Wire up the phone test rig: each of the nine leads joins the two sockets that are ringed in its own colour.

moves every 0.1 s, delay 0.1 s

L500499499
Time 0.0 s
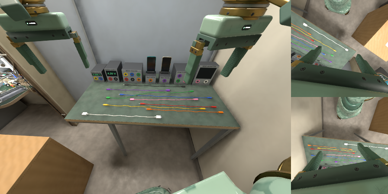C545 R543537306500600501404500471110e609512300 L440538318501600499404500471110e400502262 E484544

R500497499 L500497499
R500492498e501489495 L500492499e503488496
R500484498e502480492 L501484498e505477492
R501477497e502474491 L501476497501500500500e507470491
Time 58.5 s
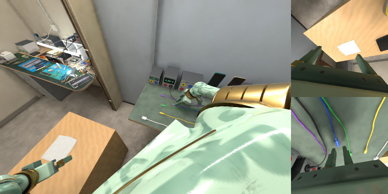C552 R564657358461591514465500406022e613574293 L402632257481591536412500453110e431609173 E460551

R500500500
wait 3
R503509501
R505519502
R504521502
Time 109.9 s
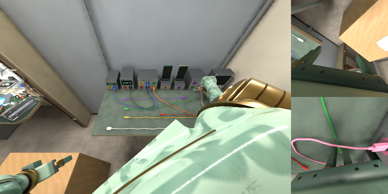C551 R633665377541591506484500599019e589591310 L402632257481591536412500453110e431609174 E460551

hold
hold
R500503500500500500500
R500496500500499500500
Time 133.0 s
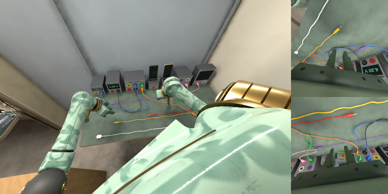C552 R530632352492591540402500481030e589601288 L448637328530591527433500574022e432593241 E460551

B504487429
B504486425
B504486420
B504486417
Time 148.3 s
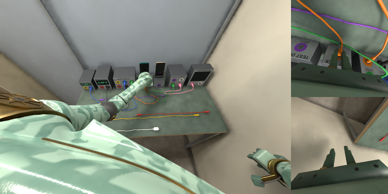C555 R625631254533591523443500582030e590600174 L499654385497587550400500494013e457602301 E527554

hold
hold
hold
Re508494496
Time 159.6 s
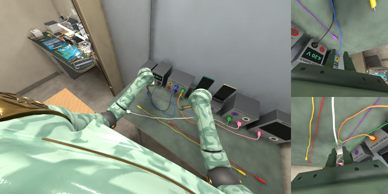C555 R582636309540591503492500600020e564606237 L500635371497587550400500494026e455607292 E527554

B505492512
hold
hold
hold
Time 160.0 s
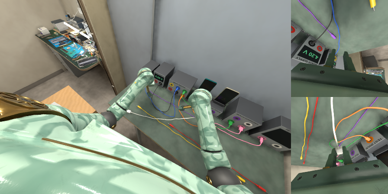C555 R582636309541591503492500600020e567606238 L500635371497587550400500494026e457607291 E527554

hold
hold
E488500
E462502
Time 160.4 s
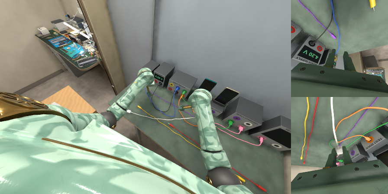C555 R582636309541591503492500600020e567606238 L500635371497587550400500494026e457607291 E527554

E427504
E398506
E384507
E390506
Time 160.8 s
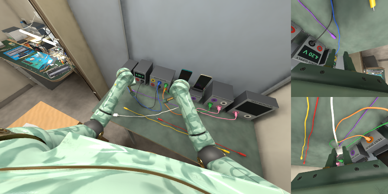C556 R555636329538591515463500593020e562606257 L459635364482587547406500465026e441607275 E510555

E415505
hold
hold
hold
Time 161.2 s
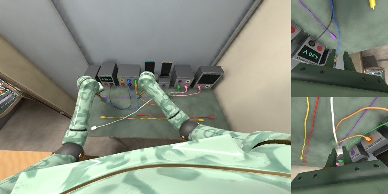C557 R519635342531591527434500575020e549605276 L416635342468587538424500435026e430606252 E490557

hold
hold
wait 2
R513499502500497500500
R528499505500494500500
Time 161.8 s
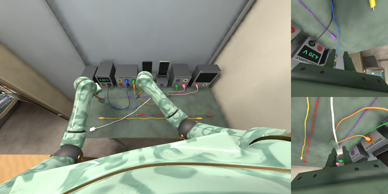C557 R518635342530591527433500574020e549605277 L414635341467587538425500434026e430606251 E489557

R543500508500492500500e543503502
R550500510500490500500e553499503
R554500510499489500500e557495501
R555499510499489500500e558491500
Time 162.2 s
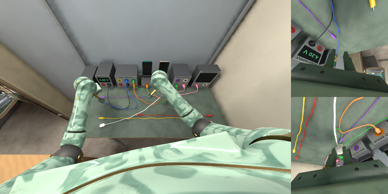C557 R536635346526591531423500564020e565606277 L414635341467587538425500434026e430606251 E489557

R554499510500489500500e558487498
R554500510500489500500e556483496
R554500510500489500500e553480494
R554499510500490500500e549478492
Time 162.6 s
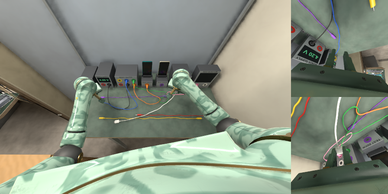C557 R559635350521591535414500551020e589601277 L414635341467587538425500434026e430606251 E489557

R554499510500489500500
R554499510500489500500
R553499510500489500500
R553500510500489500500
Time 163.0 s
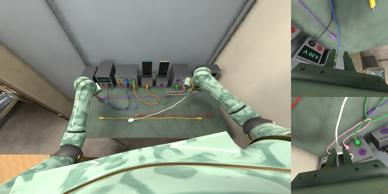C557 R581635355515591538407500537020e608591273 L414635341467587538425500434026e430606251 E489557

R554499510500489500500
R554499510500489500500
R554499510500489500500
R552501510501489500500
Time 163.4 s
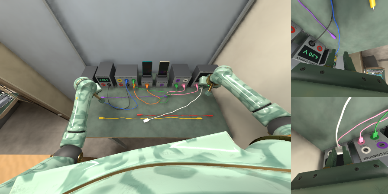C557 R604636359508592539402500521020e620581269 L414635341467587538425500434026e430606251 E489557

R548509511501489499500
R539520512500490499500
R524529511500492499500
R509535510500494499500
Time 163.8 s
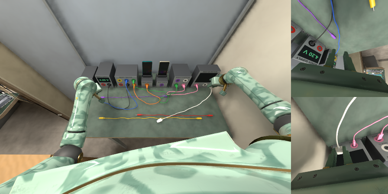C557 R622641364502592540400499506020e622577270 L414635341467587538425500434026e429606251 E489557

R502534509500496499500
R499529510501497499500
R498517508
R498506506
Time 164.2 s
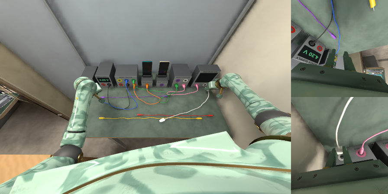C557 R624655368500591541400500501020e614583277 L414635341467587538425500434026e430606251 E489557

R498500503
hold
hold
hold
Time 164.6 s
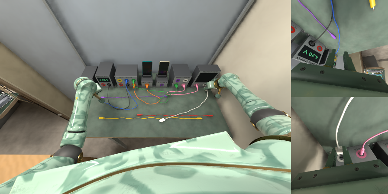C557 R623655369501591541400500500020e612583279 L414635341467587538425500434026e430606251 E489557

hold
R500498502
R500497505
R500497506
R500497507
R500497507
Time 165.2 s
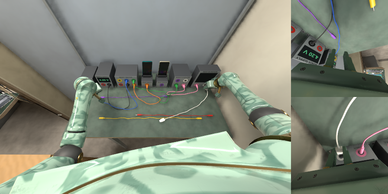C557 R623654371500591541400500500020e612583280 L414635341467587538425500434026e430606251 E489557

R500499506
R500500506
R500499506
hold
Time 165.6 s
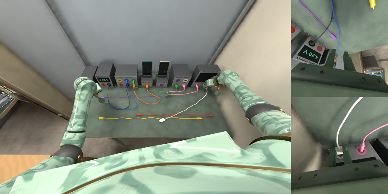C557 R623654374500592540400500500020e610583284 L414635341467587538425500434026e430606251 E489557

hold
hold
R501500508
R501500512
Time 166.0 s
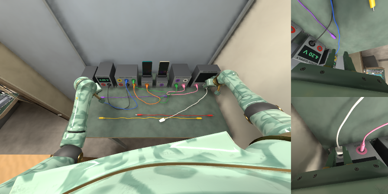C557 R623654374500592540400500500020e609582285 L414635341467587538425500434026e430606251 E489557

R500500511
hold
R500500507
hold
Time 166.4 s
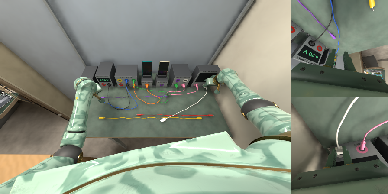C557 R624654376500592539400500500020e607582288 L415635341467587538425500434026e430606252 E489557

hold
hold
R501500503
R500499499
R500499498
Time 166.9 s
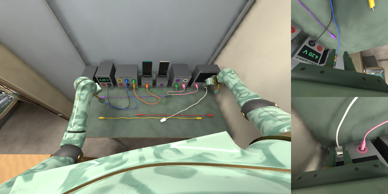C557 R624654376500592539400500500020e607582288 L414635341467587538425500434026e430606252 E489557

hold
hold
R500499499500500500514
hold
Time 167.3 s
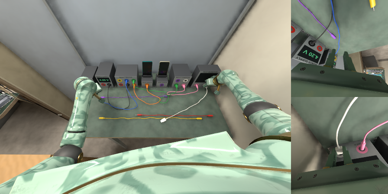C557 R624654375501591541400500500020e608582285 L414635341467587538425500434026e430606251 E489557

hold
hold
hold
hold
R500498499
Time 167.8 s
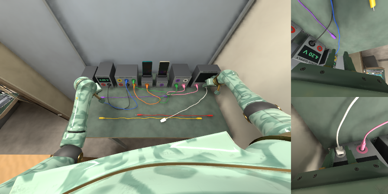C557 R624654375501591541400500500034e608582285 L414635341467587538425500434026e430606251 E489557

R500491496
R500483492
R500474485
R498469479500499501500
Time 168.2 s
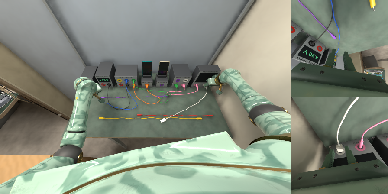C557 R624649373501591541400501501034e611582282 L414635341467587538425500434026e430606251 E489557

R493469475499495501500
R486473475499491501496
R479481483499486500500
R475490494500483500500
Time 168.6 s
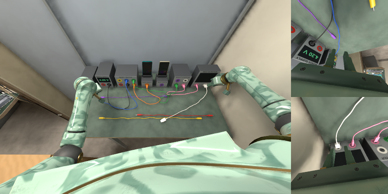C557 R620637363497591541400500492030e622576271 L414635341467587538425500434026e430606251 E489557

R474496501500481500500
R474498503500481501495
R474499503500482501500
R474500503500482500500
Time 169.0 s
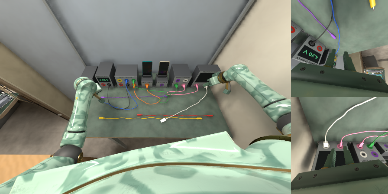C557 R609635364486591538406500466025e623575271 L414635341467587538425500434026e430606251 E489557

R474499504500481500500
R474499504500481500495
R475499504500482500500
R474500503500482500500
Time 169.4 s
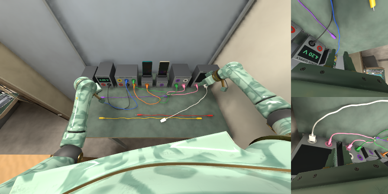C557 R599635365477591533418500442020e620577275 L414635341467587538425500434026e430606251 E489557

R475500503500482500500
R476500503500482500496
R479499503500485500500
R484500502500488500500
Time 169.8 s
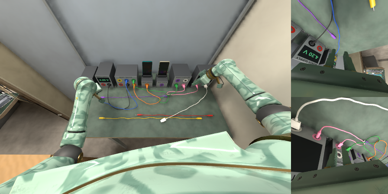C557 R588635367469591526436500423016e615579280 L414635341467587538425500434026e430606251 E489557

R491499501500493500500
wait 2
R500500499
hold
B499506503
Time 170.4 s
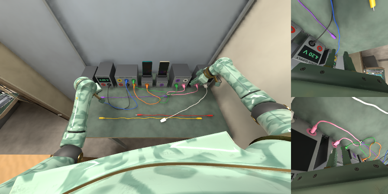C557 R585635367467591523443500418016e613580283 L414635341467587538425500434026e430606251 E489557

B496516509
B493527515
B491536519
B489543523
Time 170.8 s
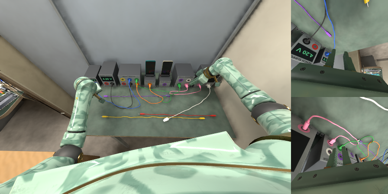C557 R584636367467591523443500418016e612580282 L414635341467587537425500434026e429606251 E489557

B487547526
B487548527
B488547526
B489542523
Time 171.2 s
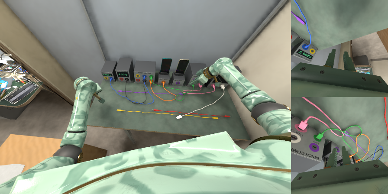C557 R585636367467591523443500418016e613580283 L414635341467587538425500434026e430606251 E489557

B491535519
B494526514
B497515508
hold
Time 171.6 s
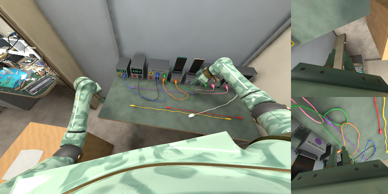C557 R585635367467592523443501418016e613580283 L415635341467587538425500434026e430606252 E489557

hold
hold
hold
hold
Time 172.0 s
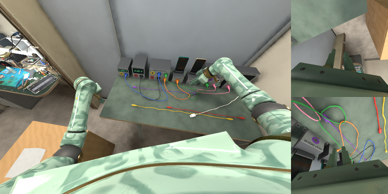C557 R585636367467591523443500418016e612580283 L414635341467587538425500434026e429606251 E489557

hold
hold
R493500500500495500500
R484499501500490500500
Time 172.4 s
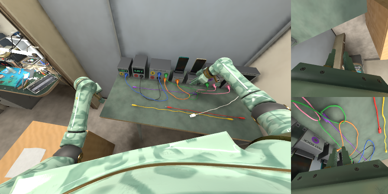C557 R585636367467591523443500418016e613580283 L414635341467587538425500434026e430606251 E489557

R476499502500485500500
R472500503500482500500
R471503503500481500500
R471507502500481500500
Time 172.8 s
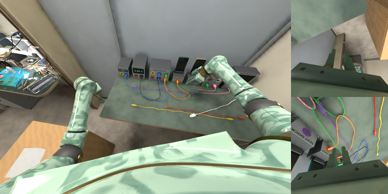C557 R576636368463591516460500408016e608581288 L414635341467587538425500434026e430606251 E489557

R475519501500483500500
R481531501500486500500
R490539501500491500500
R497538501501495500500
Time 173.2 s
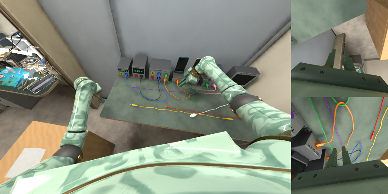C557 R566643369460591506484500401016e598583294 L414635341467587538425500434026e430606251 E489557

R501526500
R501512500
hold
hold
